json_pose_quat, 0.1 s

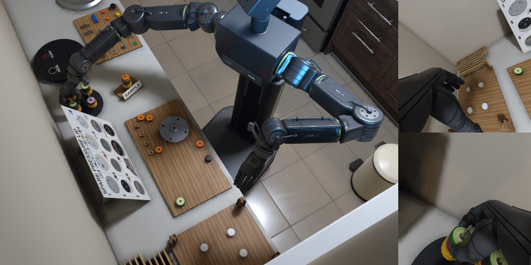R 612 -527 94, 12 24 -96, 90 -44 0, 32, tips 13 15 104, 20 59 105, 6 61 106, -8 36 47, -19 35 43. L 483 278 316, 0 0 -100, -100 0 0, 81, tips 13 10 103, 18 -89 104, 3 -90 105, -11 -90 102, -24 -88 86. Base. Camera 969 443 1515, -37 -28 -88, -63 77 2
{"right": {"position": [0.612, -0.527, 0.094], "rotation": [0.072, -0.839, -0.526, -0.116], "gripper": 0.032, "thumb": [0.013, 0.015, 0.104], "index": [0.020, 0.059, 0.105], "middle": [0.006, 0.061, 0.106], "ring": [-0.008, 0.036, 0.047], "little": [-0.019, 0.035, 0.043]}, "left": {"position": [0.483, 0.278, 0.316], "rotation": [0.000, 0.707, -0.707, -0.001], "gripper": 0.081, "thumb": [0.013, 0.010, 0.103], "index": [0.018, -0.089, 0.104], "middle": [0.003, -0.090, 0.105], "ring": [-0.011, -0.090, 0.102], "little": [-0.024, -0.088, 0.086]}, "base": [0.000, 0.000, 0.000]}

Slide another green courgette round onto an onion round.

{"right": {"position": [0.613, -0.519, 0.138], "rotation": [0.072, -0.838, -0.528, -0.116], "gripper": 0.035, "thumb": [0.013, 0.014, 0.104], "index": [0.020, 0.062, 0.105], "middle": [0.006, 0.062, 0.106], "ring": [-0.009, 0.036, 0.047], "little": [-0.018, 0.034, 0.044]}, "left": {"position": [0.482, 0.278, 0.316]}}
